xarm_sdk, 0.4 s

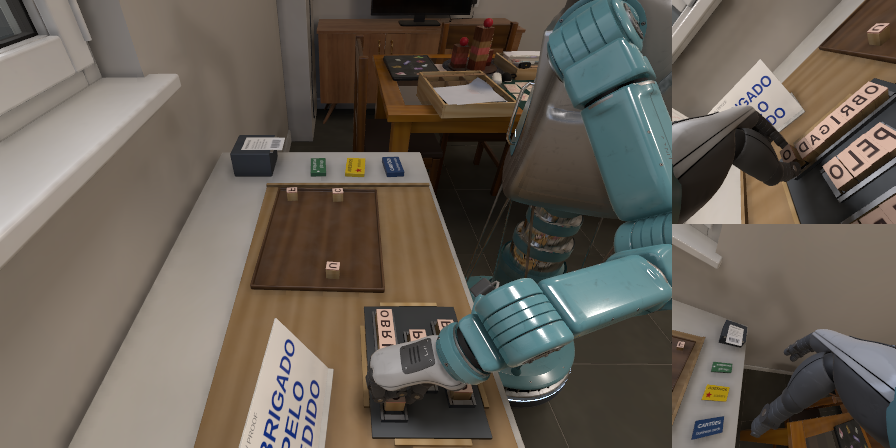R 477 74 448, 0 0 -100, 100 0 0, 96, tips 15 -12 123, 21 106 124, 4 106 125. L 142 684 56, 1 0 -100, -85 -52 -1, 12, tips 15 -27 124, 15 -64 125, 6 -45 62. Base. Camera 83 921 555, 42 -65 -64, -84 -54 -1
right.set_servo_cartesian([477.4, 73.9, 448.3, -180.0, -0.2, 89.9])
right.set_gripper_position(850)
right.move_thumb(15.0, -12.0, 123.1)
right.move_index(21.2, 105.6, 124.3)
right.move_middle(4.0, 106.3, 125.3)
left.set_servo_cartesian([141.7, 684.1, 56.1, -179.6, -0.2, -58.6])
left.set_gripper_position(106)
left.move_thumb(15.3, -27.4, 124.1)
left.move_index(15.1, -63.6, 125.3)
left.move_middle(6.5, -45.0, 62.2)
base.move(0.0, 0.0, 0.0)

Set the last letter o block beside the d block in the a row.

right.set_servo_cartesian([477.1, 73.8, 448.3, -180.0, -0.2, 89.9])
left.set_servo_cartesian([142.7, 683.5, 42.3, -179.6, -0.2, -58.5])
left.set_gripper_position(0)
left.move_thumb(15.5, -36.4, 121.8)
left.move_index(16.4, -54.5, 122.9)
left.move_middle(6.5, -45.0, 62.1)
base.move(-0.1, 0.0, 0.0)
